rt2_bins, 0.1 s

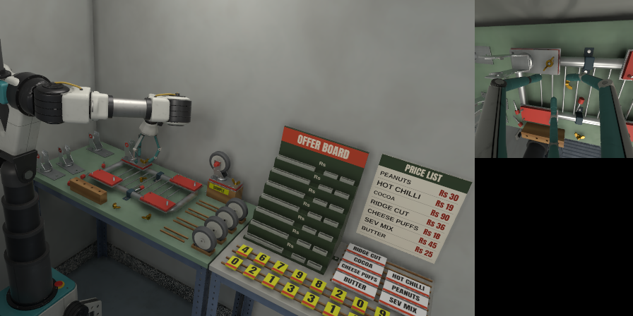R 523 -134 98, -2 20 -98, -48 -86 -17, 60, tips 0 -36 200, 31 18 200, -32 18 199. Base. Camera -736 -1220 981, 81 38 -45, 49 -86 13

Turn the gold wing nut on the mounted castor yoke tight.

0 138 127 125 131 122 147 167 128 128 128 128 128 128 128 128 128 128 128 128
